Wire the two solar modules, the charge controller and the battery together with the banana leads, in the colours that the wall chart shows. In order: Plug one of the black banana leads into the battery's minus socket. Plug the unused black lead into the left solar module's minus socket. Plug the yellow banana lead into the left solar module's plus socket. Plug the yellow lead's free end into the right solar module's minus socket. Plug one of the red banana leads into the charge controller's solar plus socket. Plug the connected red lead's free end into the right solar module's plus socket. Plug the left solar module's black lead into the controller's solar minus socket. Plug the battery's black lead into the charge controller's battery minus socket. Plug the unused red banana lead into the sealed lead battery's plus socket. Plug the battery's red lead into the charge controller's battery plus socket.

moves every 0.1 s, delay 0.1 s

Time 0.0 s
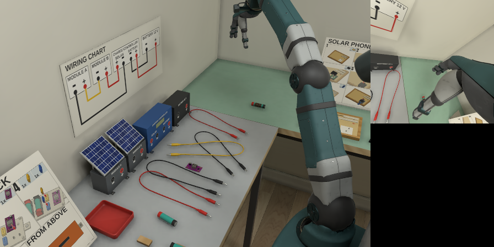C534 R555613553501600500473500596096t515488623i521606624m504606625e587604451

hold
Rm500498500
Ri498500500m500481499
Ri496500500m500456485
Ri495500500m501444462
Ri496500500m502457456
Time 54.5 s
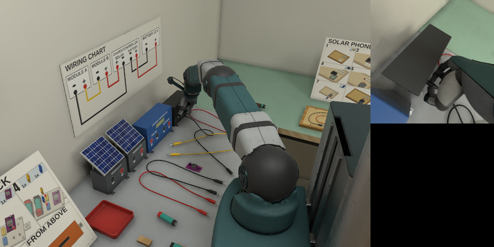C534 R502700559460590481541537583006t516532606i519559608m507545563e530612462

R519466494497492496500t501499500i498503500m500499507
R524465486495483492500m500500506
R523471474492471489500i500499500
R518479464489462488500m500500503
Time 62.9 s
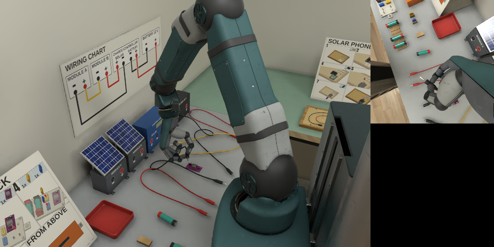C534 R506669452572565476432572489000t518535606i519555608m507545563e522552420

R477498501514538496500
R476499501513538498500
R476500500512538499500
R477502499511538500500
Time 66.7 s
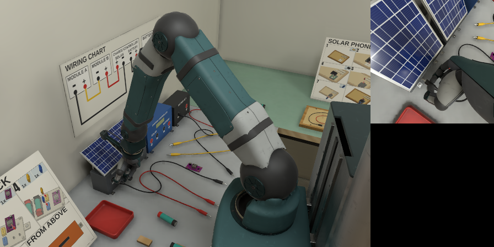C534 R452700455456581461532555577000t518535606i519555608m507545563e500566422

R498500501
R497500502
R495500503
R494500503
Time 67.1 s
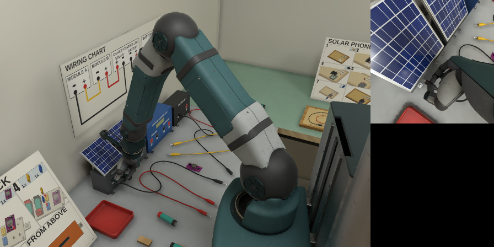C534 R451700455456581461532555577000t518535606i519555608m507545563e500566422

R493500503
R492500504t503518489i503486491
R491500505500499500500
R490500505
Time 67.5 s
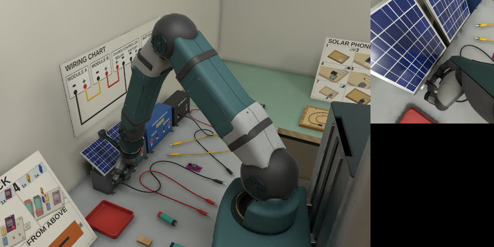C534 R450700455456580460532555577000t517535606i519555608m507545563e499567422

R490500505
R489500505
R488500505t504517490i504484490
R500501500500500500500
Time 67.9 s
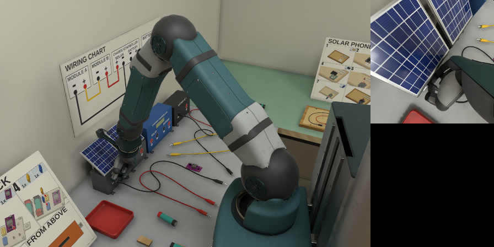C534 R448700456456580460532556577000t515535606i519555608m507545563e499567423

R501500500
hold
hold
hold
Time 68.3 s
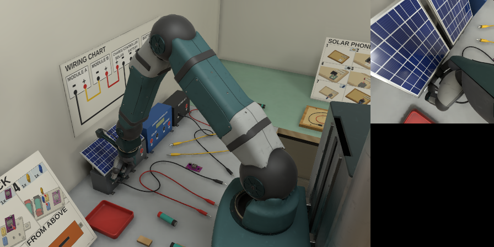C534 R448700456456580460532555577000t515535606i519555608m507545563e499567423

hold
R500500499t503512493i503489493
R501500499t501504498i501496498
Rt500499500i500501500
R502499499t500496501i500503500
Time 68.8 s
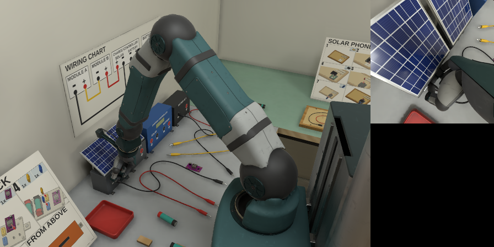C534 R448700456456581460532555577000t515535606i519555608m507545563e499567422

R504491500t500494501i499507500m500500501
R507481501t500489500i498514499m500499505
R514472498501500501500t501494500i498510499m500499506
R523467495502499501500t501498499m500500506
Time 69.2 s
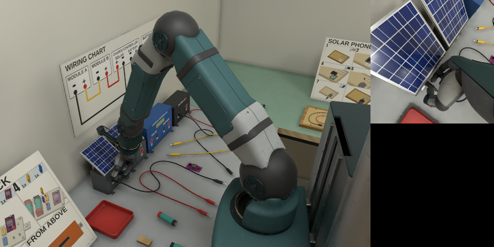C534 R450696456456581460532555577010t515529607i518561608m507545564e501564421

R534467498505497502500i500501500m499500506
R541472506508495502500t501501500m499499505
R543481522510495502500m500499504
R542490536512495501500
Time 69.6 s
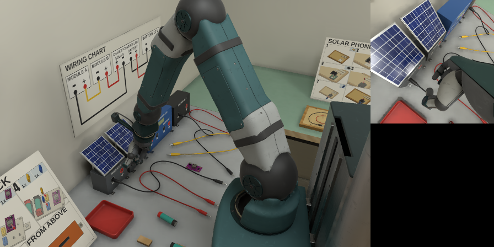C534 R463683457455582465527550582014t516526606i517568607m506544572e514552415

R540496544513495500500
R538499547513495498500m500500501
R537500548513494497500
R537502549514494496500
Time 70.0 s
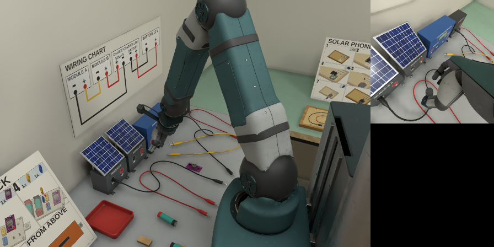C534 R479680474457587477520534592014t517526607i517568607m506543574e523550419

R537505550515494495500
R536511548514494494500
R531521542513493493500
R525532533512493493500
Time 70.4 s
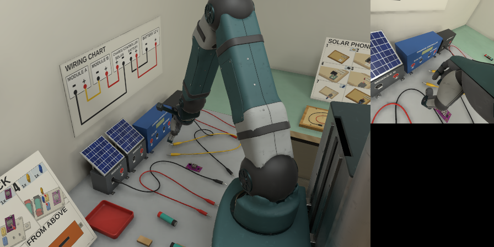C534 R494682494465593491513514598014t517526607i517568607m506543574e528555428

R515537520509495495500
R507536508505497498500
R502528501503498499500
R501519500
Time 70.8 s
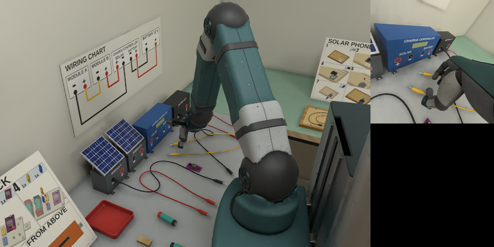C534 R501696504472596500506501600014t517526607i517568607m506543574e528566440

R501510500
hold
hold
R500500500
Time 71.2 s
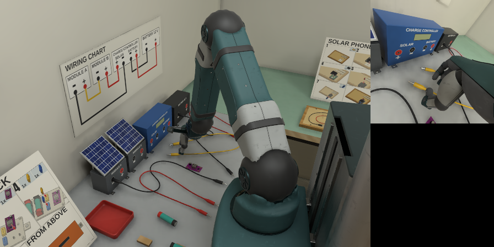C534 R501701504472596502505500600014t517526607i517568607m506543574e527570443

R499501500
R496503500500499500500
R493506500500498500500
R490511500500498500500
R489514500500498500500
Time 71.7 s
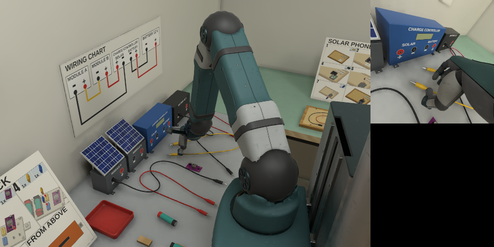C534 R500703504473596501504500600014t517526607i517568607m506543574e526571444

R492514500500498500500
R496512500
R499509499
R499506500
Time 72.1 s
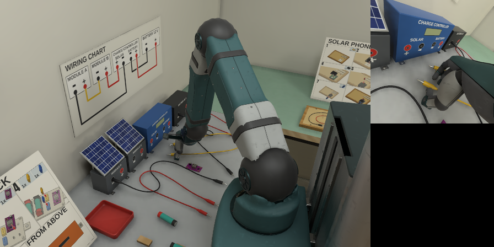C534 R496709504473596500501500600014t517526607i517568607m506543574e524576447

hold
R500501500
hold
hold
R500500500t500505500i500495501
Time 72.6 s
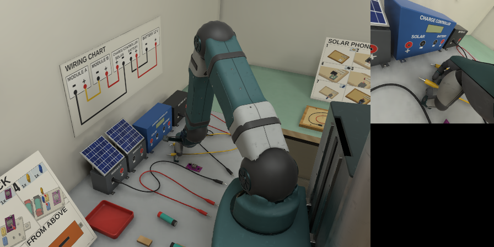C534 R496710504473596501501500600014t517527607i517568607m506543574e523577447

hold
hold
Ri501494500
Ri501494500
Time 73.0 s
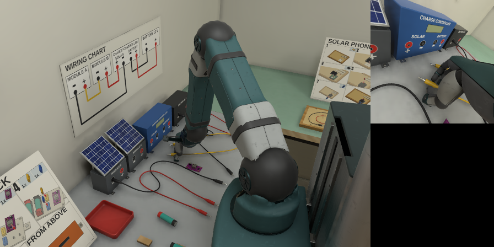C534 R496710504473596501501500600007t517531607i518563608m506543574e523577447

Rt500497500i501494499
Rt500496500i501494500
Ri500494500
Ri500495500
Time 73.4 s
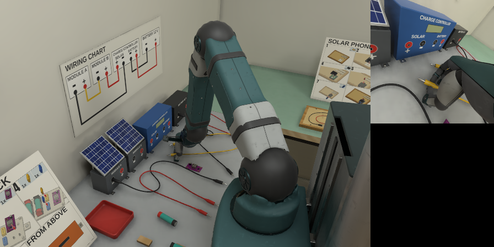C534 R496710504473596501501500600006t517529606i519556608m506543574e523577447

Rt500502499i500498498
Rt501506498i501497497m500500498
Rt501509497i501495496m500500497
Rm500500497
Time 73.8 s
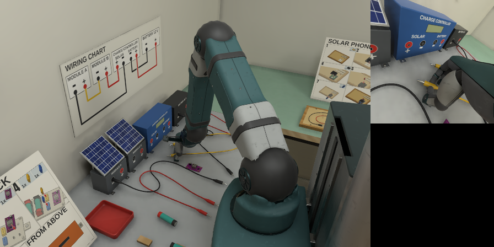C534 R496710504473596501501500600002t518531606i519553607m506543573e523577447

Ri501494497m500500497
Ri502492496m500500497
R500498500t500507496i502489493m500500497
R500496500t501511494i503485490m500500497
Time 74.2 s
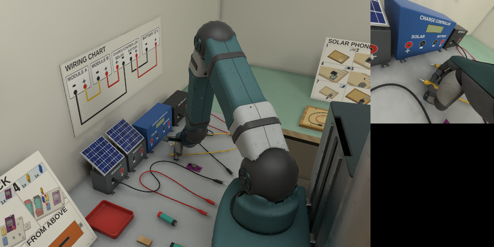C534 R496710504473596501501500600000t518534606i520554608m507544569e523577447

R500490500t500512493m500500497
R500481499t501514492i502484489m500500497
R499470498498502501500t501513493m500500497
R498460497496504502500m500500497
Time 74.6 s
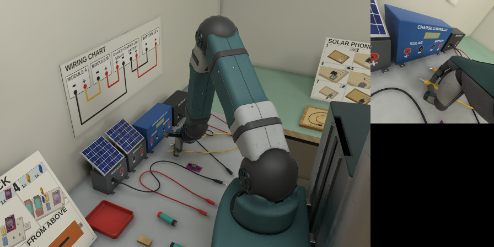C534 R496704504472596500502500600000t518534606i519553608m507544566e524574445

R496451495494506503500t501514492i504483488m500501498
R495443493492507504500t501515491i504482487m500501498
R491443486490509505500
R485450475487511506500m500501499
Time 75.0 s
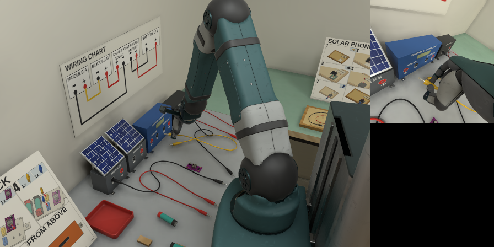C534 R494682501467594494511510599000t518534606i519553609m507545563e528559433

R478462465485512507500
R471479455483512506500
R468495450482511504500
R467508449483511503500
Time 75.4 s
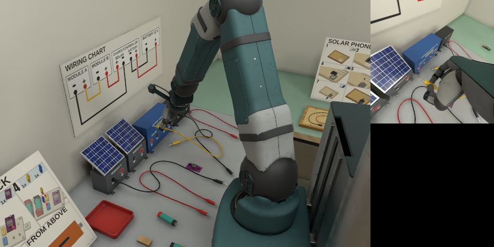C534 R485669484456588481525532591000t518534606i519553609m507545562e529548417

R468520452485510501500
R470535459487508500500
R474546470490506499500
R480551481493505499500
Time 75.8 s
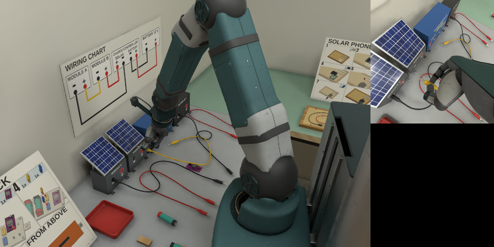C534 R472679466451582470536550579000t518534606i519553609m507545562e522549415

R486547489496503499500
R489538494497502499500
R490527497
R491515501
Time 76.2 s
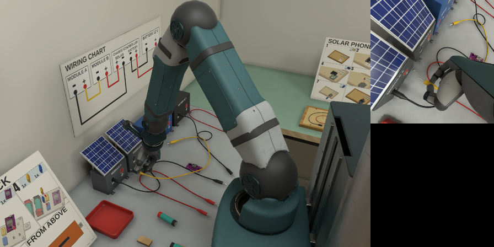C534 R466698461452581466540555573000t518534606i519553609m507545562e510560424

R494507502
hold
R500500500500500500500
hold
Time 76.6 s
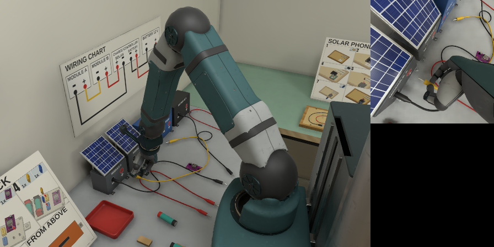C534 R464700462451581466540555573000t518534606i519553609m507545562e507564426

hold
hold
hold
hold
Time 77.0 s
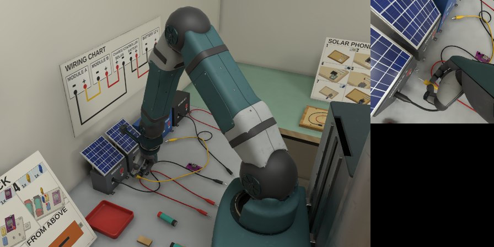C534 R464700462451581466540555573000t518534606i519553609m507545562e507564426

Rt500515492i504482486
hold
hold
R499500501
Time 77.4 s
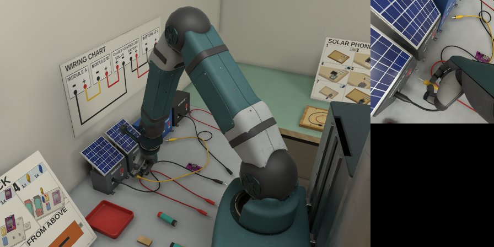C534 R464700462451581466540555573000t518534606i519553609m507545562e507564426

R497500502
R496500502
R495500503
R495500503
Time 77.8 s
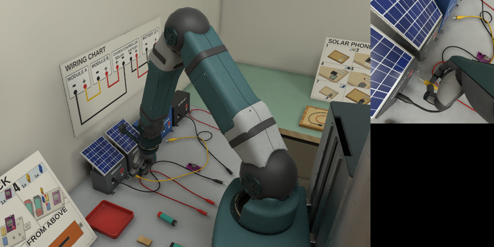C534 R463700463451581466540555573000t518534607i519553609m507545562e506564426

R495500503
R495499503
R495499503
R495500503500499500500
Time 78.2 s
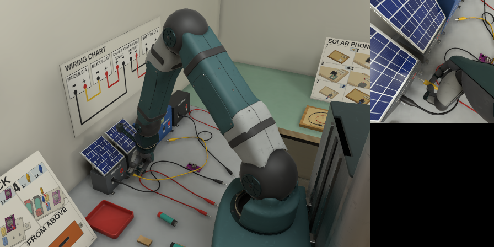C534 R461700464451580466540555573000t518534607i519553609m507545562e505565427

R494500502
R494500502
R495500503i504482485
R495500503
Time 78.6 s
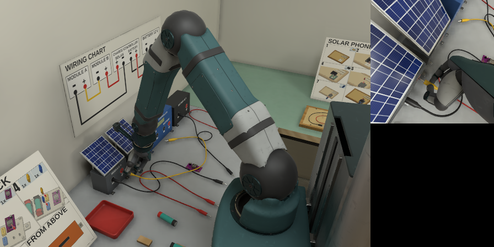C534 R458700465452580466539555574000t518534606i519553609m507545562e504566427

R496500502
hold
hold
R499500501501499500500
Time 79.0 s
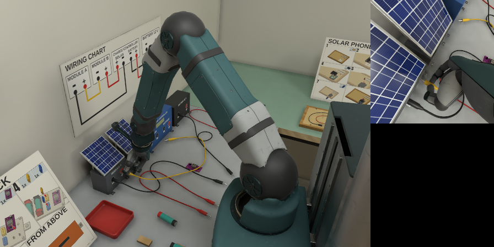C534 R457700465451580466539555573000t517534606i519553609m507545562e504567427

hold
R499499501500500500500
hold
hold
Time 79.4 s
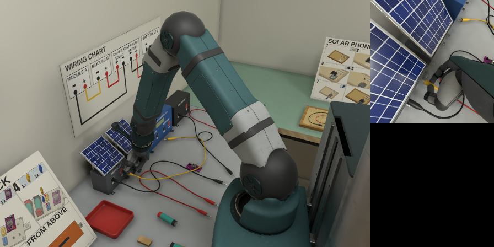C534 R457700466452580466539555574000t517534607i519552609m507545562e504567427

hold
R498500501
R496500502
R494499503
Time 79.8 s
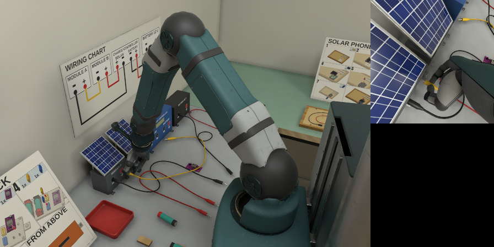C534 R457700466452580466539555574000t517534607i519552608m507545562e504567427

R493499503500499500500
R493500504
R493500504
R492499504
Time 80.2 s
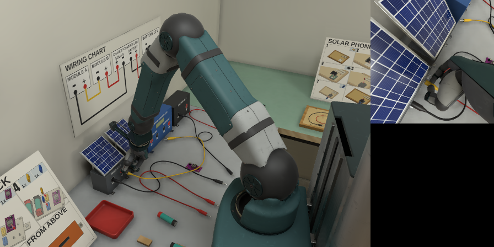C534 R456700467452580465539555574000t516535606i519553609m507545562e503568427

R490499505501499500500
R490500505
R490500505
R499501501500500500500t505516491i504483488
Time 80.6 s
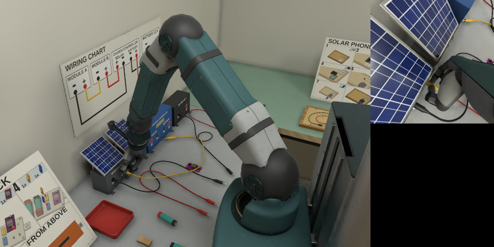C534 R454700467452580465538555574000t515535606i519553609m507545562e502568428

R500500500
hold
hold
hold
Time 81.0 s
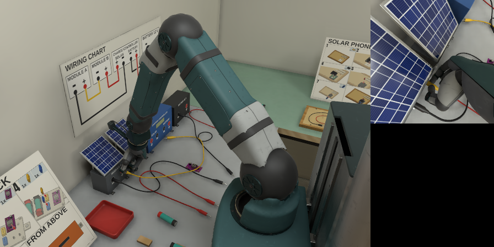C534 R454700467452580465538555574000t515535606i519553609m507545562e503568427

hold
Rt504515492i504483488
R499500500501499500500t502508496i502491495
R500500500t500499500i500500501
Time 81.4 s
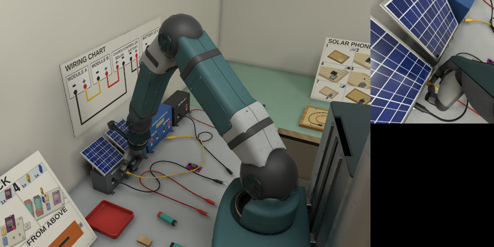C534 R454700467452580465538555574000t515535606i519553609m507545562e503568427

R500500500500500500500t500497500i499502500
R500499500t499495501i498504499
R503491500t499489499i498515498m500499503
R508480499500501500500t501491500i498516498m500498507
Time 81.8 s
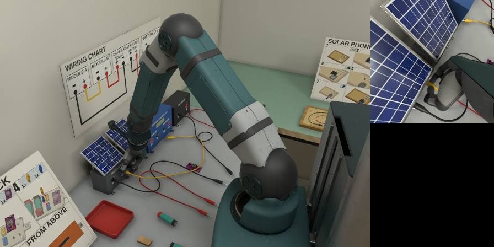C534 R455700467452581465538555574005t515531607i518556609m507545562e503568427

R516470496501501501500t502497500i499510499m500499508
R525466494503499501500i500502500m500499507
R534468504506496501500t501503500m500500505
R539473519509495501500m500500504
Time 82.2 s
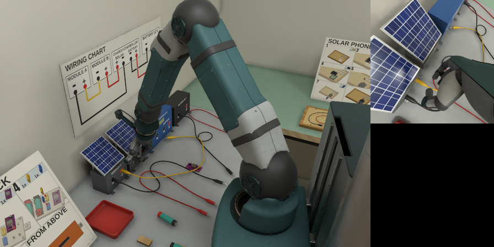C534 R463687466451581468537553576015t517526607i517568608m507543571e510558422

R536483537510494500500i500499500
R531492550511494499500
R527498557512494498500
R526500559513493498500
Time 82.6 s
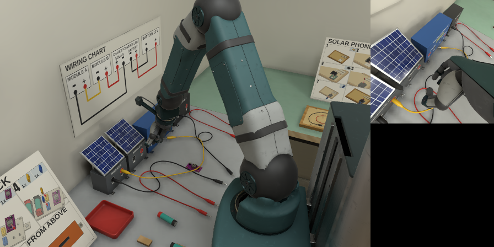C534 R477681483454585476530540587013t517527606i517567608m507543574e521554423

R526501560513493497500
R525502561513493496500
R524505561513492495500
R523509560513491494500
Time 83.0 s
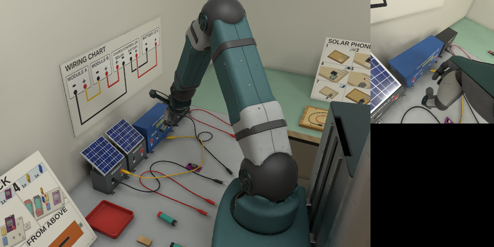C534 R487681509460591488522522595013t517527606i517567608m507544574e525560433

R522517555513491493500
R519527547512492493500
R512534529509494495500
R505536511506496497500
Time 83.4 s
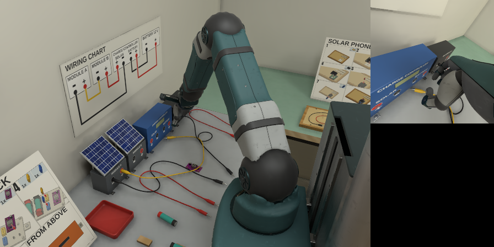C534 R495690531470595499511504599013t517527606i517567608m507544574e527571445

R501530501504497499500
R500521499
R500511500501499500500
hold
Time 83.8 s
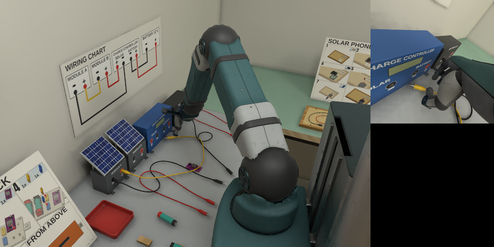C534 R496701532472596502507500600013t517527606i517567608m507544574e526581450

R501500500500500500500
hold
R500501499
R497504499
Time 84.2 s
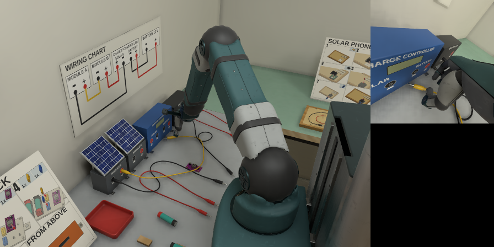C534 R496701532472596503507499600013t517527606i517567608m507544574e526581451

R495507500500499500500
R493511500
R493514500500498500500
R495515500
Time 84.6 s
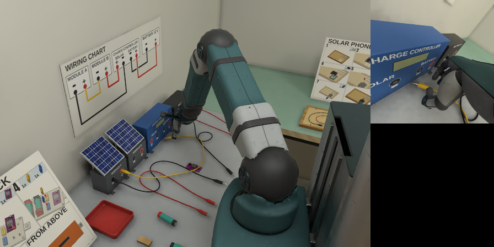C534 R494705532472596502506500600013t517527606i517567608m507544574e525584452

R497512500
R499509499
R500505500
hold
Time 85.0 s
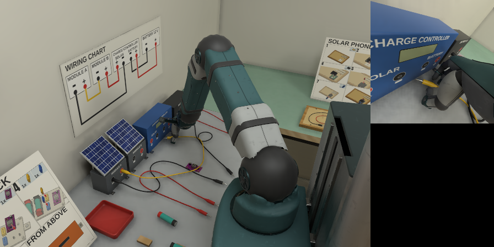C534 R493710532472596502505500600013t517527606i517567608m507544574e524588453

hold
hold
Rt501504500i501495500
hold
Ri501495500
